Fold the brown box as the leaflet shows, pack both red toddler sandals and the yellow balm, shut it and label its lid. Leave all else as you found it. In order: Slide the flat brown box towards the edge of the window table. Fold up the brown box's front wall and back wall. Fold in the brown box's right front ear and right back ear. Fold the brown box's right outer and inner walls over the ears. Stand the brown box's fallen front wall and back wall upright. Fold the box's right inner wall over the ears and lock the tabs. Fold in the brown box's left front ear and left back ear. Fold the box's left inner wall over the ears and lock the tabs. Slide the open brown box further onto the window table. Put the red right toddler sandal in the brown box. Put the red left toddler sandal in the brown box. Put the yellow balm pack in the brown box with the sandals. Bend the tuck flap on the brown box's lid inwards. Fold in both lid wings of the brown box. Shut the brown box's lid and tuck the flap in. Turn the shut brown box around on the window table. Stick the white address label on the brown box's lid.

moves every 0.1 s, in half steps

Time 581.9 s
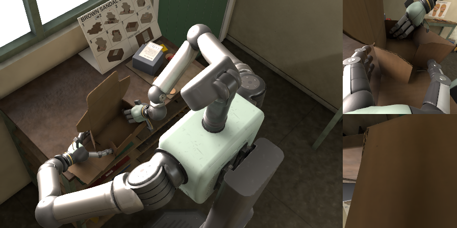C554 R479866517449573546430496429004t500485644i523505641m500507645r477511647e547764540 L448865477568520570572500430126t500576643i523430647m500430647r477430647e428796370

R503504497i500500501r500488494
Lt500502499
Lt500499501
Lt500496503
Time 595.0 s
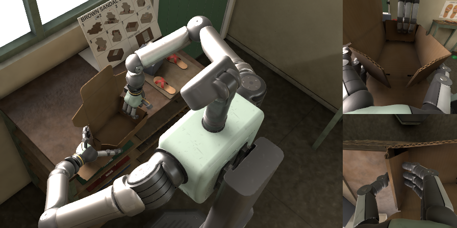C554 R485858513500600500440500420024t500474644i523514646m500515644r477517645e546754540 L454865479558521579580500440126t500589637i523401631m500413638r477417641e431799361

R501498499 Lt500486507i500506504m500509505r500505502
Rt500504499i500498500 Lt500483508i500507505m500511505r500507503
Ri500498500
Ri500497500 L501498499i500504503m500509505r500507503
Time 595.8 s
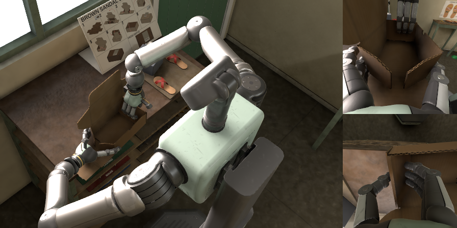C554 R484858514500600500440500420027t500476644i523520646m500520646r477521646e545754540 L454865478558521579580500441126t500578643i523411638m500421644r477422644e431799361

R488502511i500507501 Lt500491504
R488500511i500503500 L503498500t500490504i500504501m500508503r500511504
R493498507i500499500
Lt500490504m500506503
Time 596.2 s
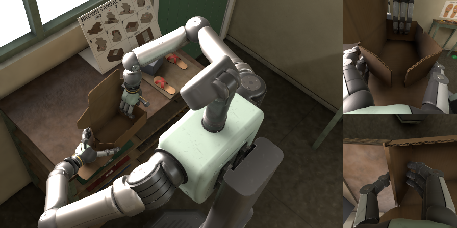C554 R482859516500600500440500420029t500476646i523524646m500522646r477522646e544754539 L453865478558521579581500441126t500578643i523416639m500422644r477423644e431799361

hold
hold
R503500503t500503499i500497500m500498500r500498500 Lt500492504i500499500m500507503
R503500506501502501500t500502499i500495500m500495500r500496500 Lt500494503i500498499m500506503r500510504
R504500507i500499500 Lt500495502m500505502r500509503
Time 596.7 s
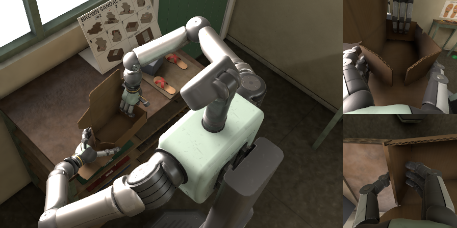C554 R482859517500600500440500420027t500476646i523520647m500520647r477521646e544754540 L453865478558521579580500441126t500579643i523415639m500422644r477423645e431799361

R505498506i500501500m500495500r500496500 Li500498499r500508503
R504498504t500504499i500499500m500501500r500501500 Li500499500
R503498503t500508498i500497499m500500499r500499500 Lr500507503
Rt500511497i500495499m500499499r500498499 Lt500496502m500502501
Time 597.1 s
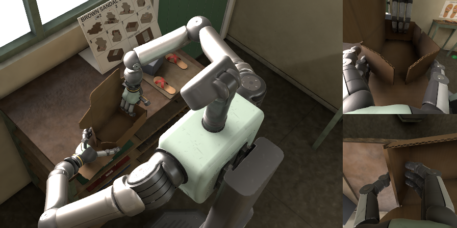C554 R483859518500600500440500420025t500477645i523519646m500519646r477520647e545754540 L454865478558521579580500440126t500579642i523414638m500423645r477424645e431799361

R501500501i500495499m500497499r500496499 Lm500501501
R501500501m500496499 Lt500497502i500499500r500506503
Ri500497499r500495499 Li500500499r500505502
Rt500506498i500497499m500497499 Lt500498501i500501500m500501500r500502501
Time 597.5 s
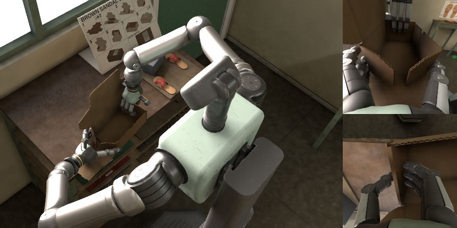C554 R483859519500600500440500420017t500482644i523516646m500516645r477517646e545754540 L454865478558521579580500440126t500581642i523414638m500423645r477424645e431799361

Rr500496499 Lt500499500i500501500m500500499r500500499
Rt500506498m500498500 Lt500500499i500499499r500499499
Li500498499m500499499r500499499
Rt500505499m500498500 Lt500500499m500499500
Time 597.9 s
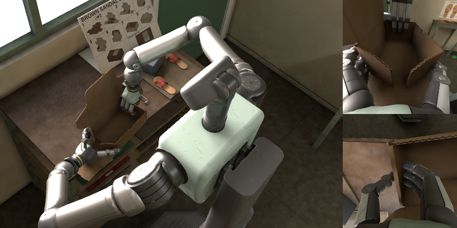C554 R482859518500600500440500420014t500484643i523514645m500515645r477516646e545754540 L454865478558521579580500440126t500582640i523413638m500421643r477422644e431799361

Ri500498500r500497499 Li500499500
R503498500m500497499 Lt500504499m500498499r500497499
Rr500496499 Lt500505497i500502502
Rt500504499i500498500 Li500503503
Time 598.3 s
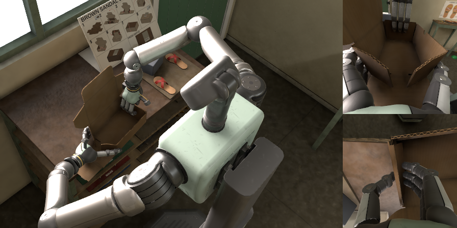C554 R482859519500600500440500420011t500485644i523513645m500514645r477515645e545754540 L454865478558521579580500441126t500587638i523412638m500417641r477420643e431799361

Li500504503
Rm500498500 Lt500497502i500499500r500501501
Rt500504499m500498500 Lt500493504i500500499m500502501r500503501
Ri500498500m500498500r500498500 Lt500490506i500501500m500504502r500505502
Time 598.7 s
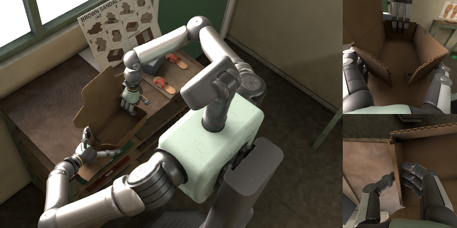C554 R483859519500600500440500420010t500485644i523512645m500513645r477513645e545754540 L454865478558521579580500441126t500586638i523413638m500417641r477420643e431799361

Lt500490505i500503501m500505502
Rt500505499m500498500r500498500 Li500503502
Rm500497500r500497500 Lt500495503i500503502r500504502
Ri500498499m500497499 Lm500504502
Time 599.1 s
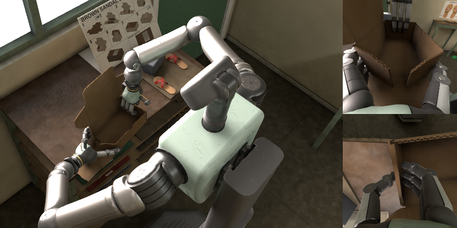C554 R483859519500600500440500420009t500486644i523512646m500512646r477513646e545754540 L454865478558521579580500441126t500582640i523415639m500419642r477422644e431799361

Rt500505498i500497499m500497499
Rt500506498m500497499r500497499 Lt500497502m500503502
Lt500498501i500499500m500502501r500502501
Ri500499500 Lt500499501m500501501
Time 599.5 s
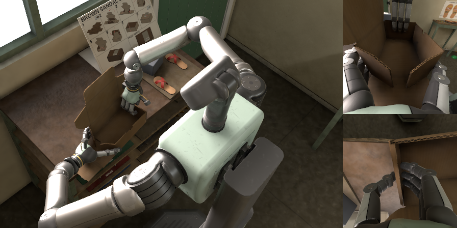C554 R483859519500600500440500420007t500486644i523510645m500511645r477512646e545754540 L454865478558521579580500441126t500583640i523415640m500420643r477422644e431799361

Lr500501501
Lt500501500m500500501
Rt500506498i500498499m500497499r500497499
Rt500513495i500494498m500493497r500493498 Lm500501500r500501500
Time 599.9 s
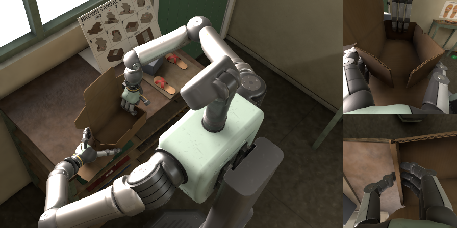C554 R483859519500600500440500420006t500487644i523510645m500510645r477511645e545754540 L454865478558521579580500441126t500585640i523414640m500418643r477422645e431799361

Rt500519491i500490496m500489496r500490496 Lt500499500i500500499m500501500
R503498500r500490496 Lr500500499
R504500502t500519491m500489496r500490496
R503502503m500489495
R503506500i500491496
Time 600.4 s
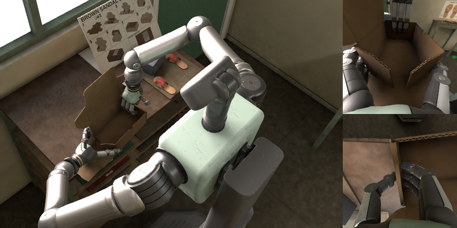C554 R483859519500600500440500420004t500488644i523509645m500510645r477510645e546755540 L454865478558521579580500441126t500585639i523414639m500419642r477422644e431799361

R503508500 Lt500499501r500500501
R503510500 Lt500498501i500501501m500502501r500501501
R503508500 Lt500491505i500504503m500505503r500505503
R503506500 Lt500482508i500509505m500510504r500510504
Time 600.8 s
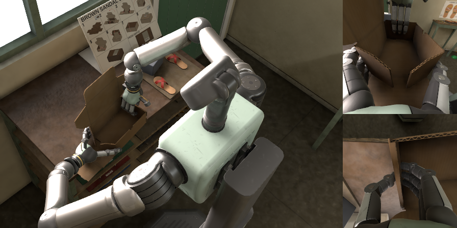C554 R483861519500600500440500420004t500488644i523509645m500509645r477510645e545756540 L454865478558521579580500441126t500584640i523414639m500419643r477422644e431799361

R501504499 Lt500475509i500512505m500514505r500514505
R503504497 Lt500477508i500510504
R502504496 Lt500477508i500510504m500514505r500516505
R500504494t500520490i500494499r500489496 Li500507504
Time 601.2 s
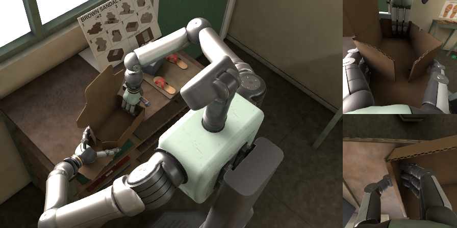C554 R483862520500600501440501420004t500487645i523506644m500508644r477511646e545757540 L453865478558521578580499440126t500579642i523421642m500424644r477425646e431799361

R499504493i500499500r500488495 Lt500474508i500511505m500515506r500517504
R499504493t500523489i500502502m500492497r500485494 Lt500477506i500510504m500511503
R501504499t500521489i500496498m500491496r500489495 Lt500481503i500512505m500511502r500509500
R501504499 Lt500489500i500508503m500506500r500504499
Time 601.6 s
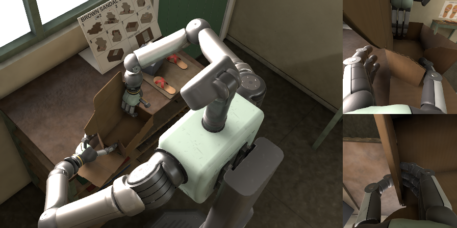C554 R483864519500600500440500420004t500488645i523508645m500509645r477511646e545757540 L454865478559521578580500440093t500552651i523434648m500441650r477444650e431799361

Rt500519490i500492496m500489495 Lt500495499i500504502r500500499
Lt500523493i500495497m500488496r500485496
Lt500529492
R503498500500500500500 Lt500531490
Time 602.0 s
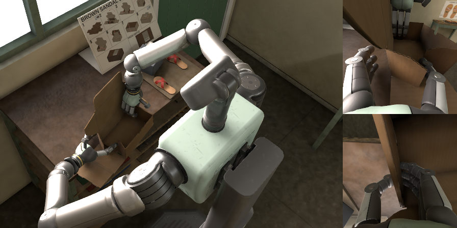C554 R483864519500600500440500420004t500488644i523508645m500509645r477512646e545758540 L454865478558521579580500441098t500555649i523436649m500439649r477440648e431799361

Lt500521492r500495499
Lt500513494
R501502499
R501508499 Lt500502498
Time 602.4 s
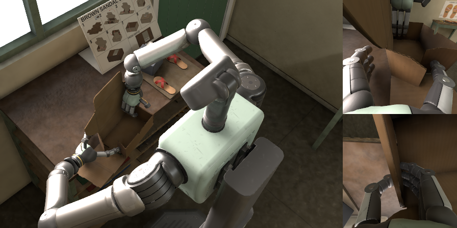C554 R483864519500600500440500420004t500488644i523508645m500509645r477511646e545758540 L454865478558521578580500440126t500580640i523432647m500432646r477432646e431799361

R501508499 Lt500498500
Lt500495502
Lt500494503
Lt500493504
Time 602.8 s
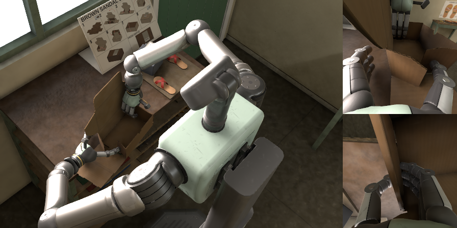C554 R483866519500600500440500420004t500488644i523507645m500509645r477512646e545758539 L454865478558521578580500440126t500579640i523432647m500432646r477432647e431799361

Lt500493504
Ri500494498m500488495r500487495 Lt500493503
Lt500494503
Lt500495502
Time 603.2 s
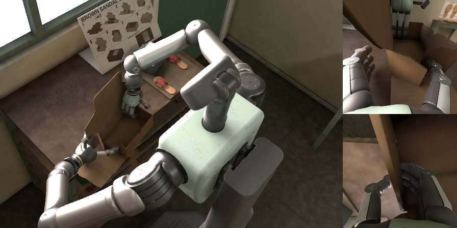C554 R483866519500600500440500420004t500488644i523508645m500509645r477512646e545758539 L454865478558521578580500440121t500571644i523432647m500432646r477432647e431799361

hold
hold
L499498496m500501500
L486496475t500498500i500504500m500504500r500504500
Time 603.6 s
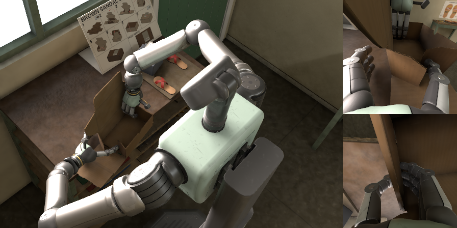C554 R483866519500600500440500420004t500488644i523508645m500509645r477512646e545758539 L453865477558521578580500440117t500568646i523432647m500432646r477432647e431799361

L472494452t500495499i500507500m500508500r500508500
L466492442t500492499i500510500m500510500r500510500
R501498499500502500500t500518491i500492496m500487494 L466490442503502503500t500491499i500511500m500511500r500511500
R500498500500504500500 L470484446503510519500t500492500i500511500m500511500r500511500
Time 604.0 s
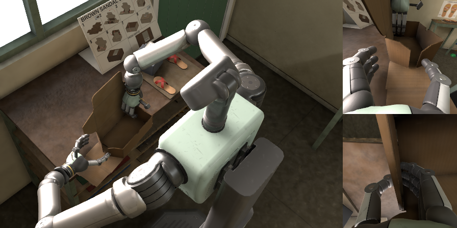C554 R483865519500600500440500420004t500488644i523508646m500509645r477511646e545759539 L446864467558521578580501440101t500561645i523442647m500442646r477442647e430795353

R500498503500504500500 L475476449503518533500t500494500i500511500m500512500r500511500
R500500503500506500500 L480472451504522540500t500494500i500512500m500512500r500512500
R499500501500506500500 L480472448504524543500t500493500i500512500m500512500r500512500
R499498501500506500500 L480472448504524543500t500492500i500512500m500512500r500512500
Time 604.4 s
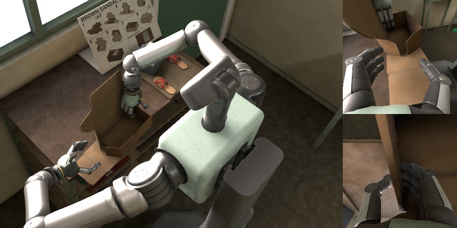C554 R482866519500600500437500422004t500488644i523508645m500509645r477511646e544759539 L441859455561536570567524429080t500554645i523456647m500456646r477455647e425782347

R499498501500506500500 L482472454502522541500t500491500i500512500m500512500r500512500
R499498501500506500500 L494468484499524544500t500490500i500512500m500512500r500512500
R497498503500506500500 L508462515495528545500t500490500i500512500m500512500r500512500e478452526
R498500504500506500500 L514460530494530546500t500490500i500512500m500512500r500512500
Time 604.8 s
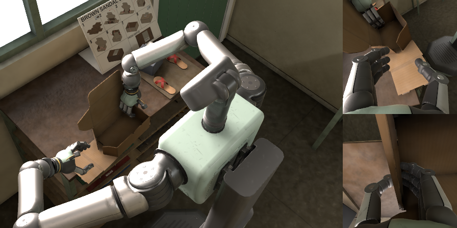C554 R481865520500600500433500425004t500488644i523508645m500509645r477511646e543759539 L439851451558559557537543418054t500543645i523471647m500471647r477471647e422770346

R498500504500506500500 L513460532494530546500t500490500i500512500m500511500r500512500
R499498501501506501500 L514462528492528545500t500489500i500505500m500505500r500505500
R497496500501506501500 L514460528494528546500t500488500i500505500m500505500r500505500
R499496501500506500500 L514462528494528546500t500488500
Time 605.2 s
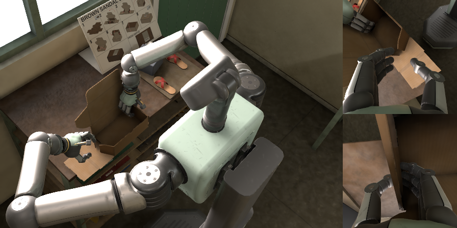C554 R480865520500600500430500428004t500488644i523508645m500509645r477511646e543760538 L441844458544579542502546411034t500532645i523479647m500480647r477479647e418762355

R499498501500506500500 L516466529492528545500t500487500m500502500
R499500501500506500500 L524478541488532541500t500494498i500504499m500504499r500504499
R499500501 L530494551480534534500t500498499i500501500m500501500r500501500e493462631
R500500503500504500500 L533502557477532532500t500498500m500499500
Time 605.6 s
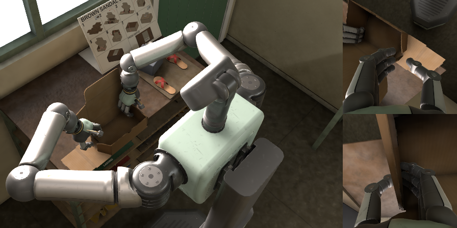C554 R479865520500600500428500431004t500488644i523508645m500509645r477510646e542760538 L445841467527593524468532411024t500524644i523482646m500482646r477482646e416755374

R500498503 L533502560477534534500t500496499i500501500m500501500r500501500
R500498500500504500500 L534504555477534534500t500489497i500505499m500504499r500505499
L536502554477534532500t500499500i500499500m500499500r500499500e551456654
R500498500500504500500 L537502553477534532500t500500501e571440652
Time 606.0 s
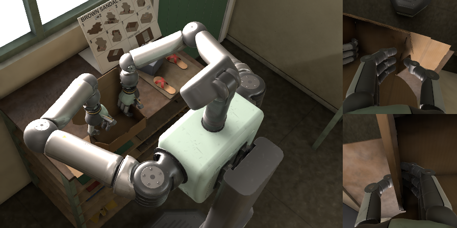C554 R479866521500600500427500432004t500488644i523508645m500509645r477510646e542760538 L451842477510599505443510418016t500518643i523484646m500484646r477484646e422746408

L532502550479530530500m500497501e583440635
R500498500501502501500 L520500531488518519500e559466582
hold
hold
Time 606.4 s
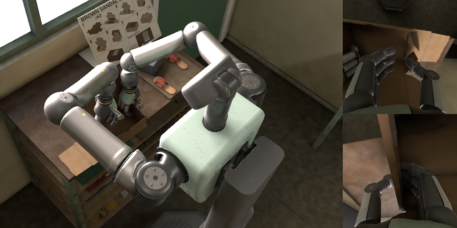C554 R479866521500600500425500433004t500488644i523508645m500509645r477510646e542760538 L455842485495600495432493427022t500521645i523481647m500481647r477481647e434738426

Rt500517492 L499500493500500500500
hold
hold
hold
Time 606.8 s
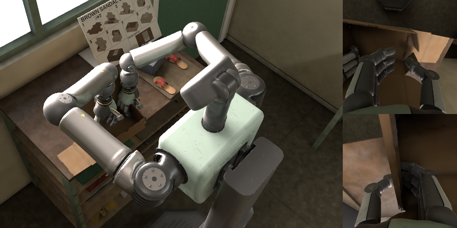C554 R478865521500600500425500433004t500488645i523509645m500509645r477510646e542760538 L454842484495600495432493427022t500521645i523481647m500481647r477481647e434738426

hold
hold
L499500496
hold
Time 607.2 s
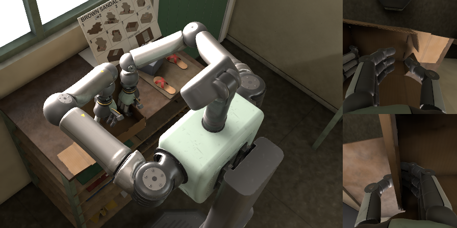C554 R478865521500600500425500433004t500487645i523508645m500509645r477509646e542760538 L454842484495600495432493427022t500521645i523481647m500481647r477481647e434738426

hold
hold
R500498497500496500500 L504514496
R500498497500492500500 L506530495500502500500
R500498497500490500500 L506536495
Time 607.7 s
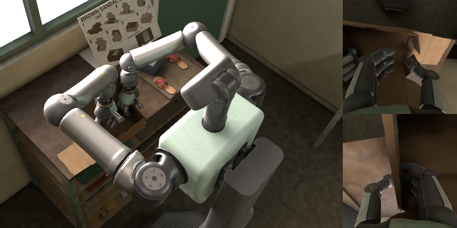C554 R478865521500600500428500431004t500487645i523509645m500509645r477509645e542760538 L455846484495600494431493428022t500521645i523481647m500481647r477481647e434740427

R503498497500492500500i500490496m500487494r500491496 L506538497
R503498497500496500500 L504550496
R501498499500498500500 L501560499
L500564497
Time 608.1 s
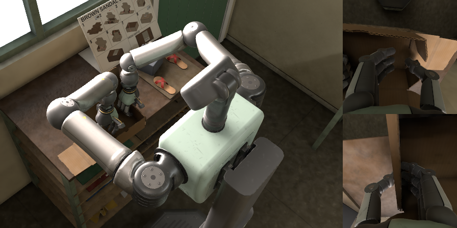C554 R478865521500600500430500428004t500487645i523509646m500509645r477508645e542760538 L456857484495600494431493428022t500521645i523481647m500481647r477481647e435748429

L500562497
L500544497e508528509
L501524499e507514507
Ri500489495r500493497 L501518499e505514506
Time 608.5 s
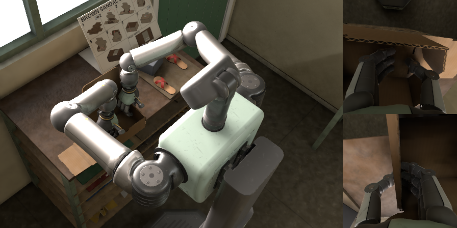C554 R478865521500600500430500428004t500487645i523509646m500509645r477508645e542760538 L455867484495600494431493428022t500521645i523481647m500481647r477481647e436754430

L503518497e504514502
hold
hold
hold
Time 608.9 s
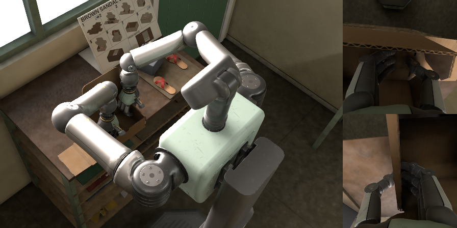C554 R478865521500600500430500428004t500487645i523509645m500509645r477508645e542760538 L456869484495600495431493428021t500521645i523482646m500482646r477482646e436755430

Lr500499501
L499506496m500498501
L499510496i500498501m500497501
L502514496r500498501
L500518494r500497502
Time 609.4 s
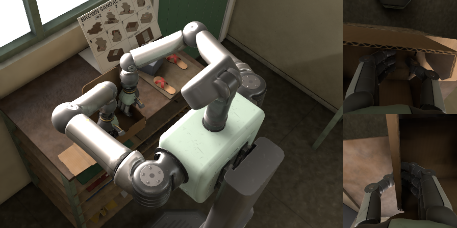C554 R478865521500600500430500428004t500487645i523509645m500509645r477508645e542760538 L456869484495600495431493428019t500521645i523483645m500483645r477484646e436756430

L500518494i500496502m500495502r500496502
Li500495503r500494503
Li500494503m500494503r500493503
Li500493503m500493503r500492503
Li500492503m500492503
Rt500514494i500491496m500490495r500495498 Li500491503r500491503
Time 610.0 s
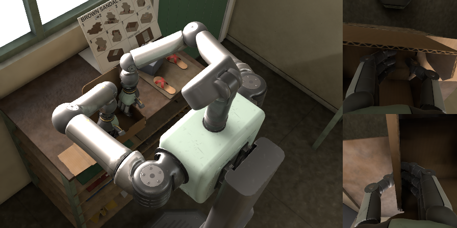C554 R478865521500600500430500428004t500487645i523509645m500509645r477508645e542760538 L456869484496600496431494428020t500521645i523484645m500483645r477484645e436756430

R500496497500502500500t500505499i500497499m500497499r500498500 L499520493m500492503r500491503
R502496496500504500500t500499500i500501500m500501500r500501500 Li500491503r500491503
R502496496500506500500 L500522492i500491504m500492504
R502494496501506501500t500500499i500501500m500501500r500501499 Lr500492504
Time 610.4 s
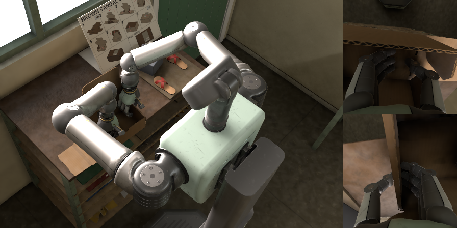C554 R479865520500600500428500431008t500485645i523510646m500510645r477510646e542760538 L456869484496600496431494428021t500521645i523482646m500482646r477481646e436756430

R506490492512504510500t500500499i500501500m500501500 Lm500492504
R509484486525502521500t500498499i500503500m500503500r500503500 Lr500493503
R513482485529500525500t500497499i500503500m500503500r500503500 L499522490i500492503
R513482485528500528500m500503500
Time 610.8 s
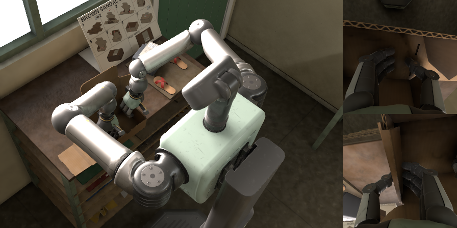C554 R481861518484597517427500432013t500483645i523513646m500513645r477513646e547758540 L456869484496600496431495428022t500521645i523480647m500481647r477480647e436756430

R513482485530500527500i500501500e510496505 Li500493503
R513482485529500525500m500501499e499498499
R512484486529500525500t500500501m500499500r500499500e490504495
R512484486530500527500t500501500m500499500 Li500494502r500495502
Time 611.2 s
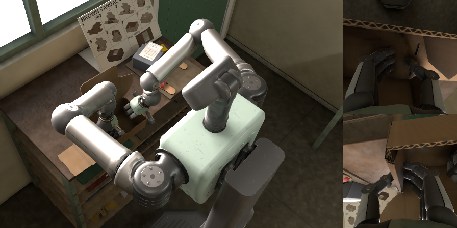C554 R483858516467588535427500432015t500482644i523515646m500514645r477514645e548758541 L455869484496600496431495428023t500521645i523480647m500480647r477479647e436756430

R513484485530500527500i500499499 Lm500494502r500496502
R513486485529500525500e443516470 L500522492
R509490489523500519500i500498499m500499500e431508463 Li500495502
R501492486515498513500i500497499e423488451 Lr500496502
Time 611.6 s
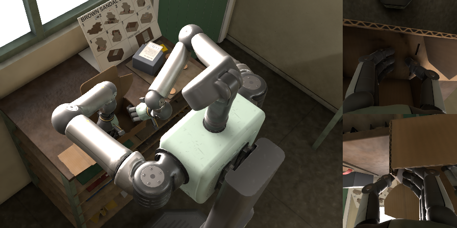C554 R485854513451571551427499431013t500482644i523516646m500513645r477513645e538761535 L456869484496600496431495428023t500521645i523480647m500480647r477480647e436756430

R502494487512500510500m500499500e388452421
R505494493512502510500i500496499e360428382 Lr500496501
R501490499512502510500t500499500i500501500m500502501r500501501e370436361 Li500496502m500495501r500496501
R500490503508502506500m500499501r500498501e422462403
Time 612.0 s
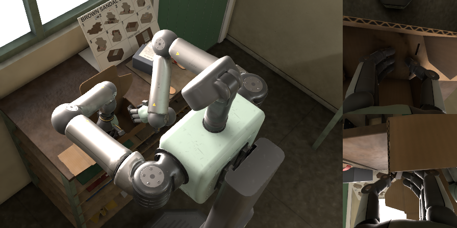C554 R486853512446563556428499431014t500481645i523515646m500513645r477513646e512749513 L456869484496600496431495428022t500521645i523481647m500481647r477480647e436756430

R501494504504502502500i500502501m500498501r500497501e476486465
Lm500495502r500496502
Ri500501500m500496500r500495500
Rm500496501r500495500 L502522493m500496502
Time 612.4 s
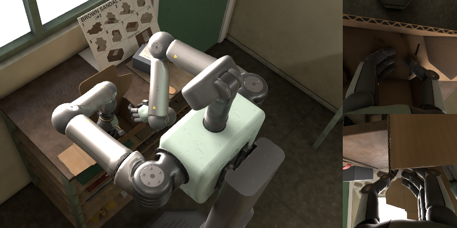C554 R486852512446562557427499432013t500480645i523520647m500511646r477509647e509747508 L456869484496600496431494428023t500521645i523482646m500480646r477481646e436756430

Rm500496500r500495500 Lr500496502
Rt500501500m500500499r500500499 Li500493502
Rt500504499i500497499m500499499r500500499
Rt500507498i500496499m500498499r500499499
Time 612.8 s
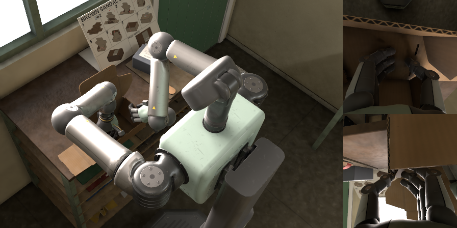C554 R486852512446562557427499432011t500481645i523520647m500510646r477507646e509747508 L455869484496600496431495428022t500521645i523481646m500481646r477482646e436756430

Rt500505498
Ri500496499m500497499 Li500493503
Ri500496499 Lr500495502
Rt500504499i500495499m500496499r500499500
hold
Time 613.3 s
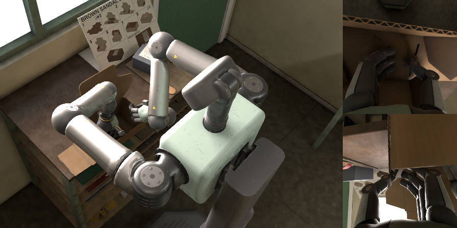C554 R486852512446562557427499432009t500483644i523519646m500510646r477505646e509747508 L456869484496600496431495428022t500521645i523481646m500481646r477482646e436756430

R501502501 Lr500494502
hold
hold
R504500502m500496498 Lm500496503
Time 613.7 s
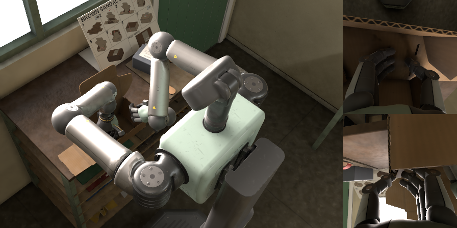C554 R486852512446562557427499432009t500483644i523519646m500510647r477505646e509747508 L456869484496600496431495428022t500521645i523481646m500481646r477481646e436756430

hold
Lm500495503
Rt500503499
hold
Rt500504499 Lm500493503
R504502504499500501500t500506498i500494498m500495498r500498499 Lm500492503
